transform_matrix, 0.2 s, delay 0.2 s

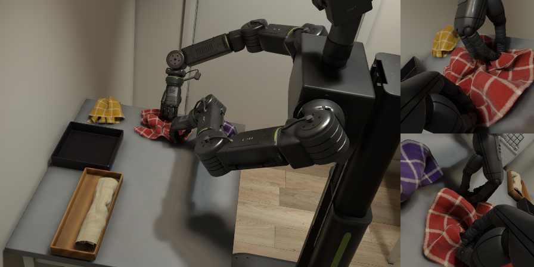R 472 -320 17, -5 3 -100, 0 100 3, 0, tips 14 36 102, 17 48 105, 4 48 105, -10 44 102, -24 45 92. L 430 -217 16, 1 -5 -100, -98 20 -2, 0, tips 13 -39 101, 18 -49 105, 3 -46 104, -11 -44 102, -23 -46 92. Base. Camera 286 1093 1111, 5 -78 -63, -98 -15 11
right matrix: -0.999 0.001 -0.050 0.472 0.000 1.000 0.025 -0.320 0.050 0.025 -0.998 0.017; gripper: 0.000; thumb: 0.014 0.036 0.102; index: 0.017 0.048 0.105; middle: 0.004 0.048 0.105; ring: -0.010 0.044 0.102; little: -0.024 0.045 0.092
left matrix: -0.205 -0.979 0.006 0.430 -0.978 0.204 -0.051 -0.217 0.049 -0.016 -0.999 0.016; gripper: 0.000; thumb: 0.013 -0.039 0.101; index: 0.018 -0.049 0.105; middle: 0.003 -0.046 0.104; ring: -0.011 -0.044 0.102; little: -0.023 -0.046 0.092
base: 0.000 0.000 0.000

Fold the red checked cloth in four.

right matrix: -0.990 0.136 -0.047 0.473 0.134 0.990 0.032 -0.318 0.051 0.026 -0.998 0.043; thumb: 0.015 0.050 0.096; index: 0.017 0.037 0.101; middle: 0.004 0.044 0.103; ring: -0.010 0.043 0.102
left matrix: -0.196 -0.981 0.008 0.431 -0.979 0.195 -0.058 -0.206 0.055 -0.020 -0.998 0.042; thumb: 0.014 -0.050 0.096; index: 0.017 -0.039 0.101; middle: 0.003 -0.045 0.103
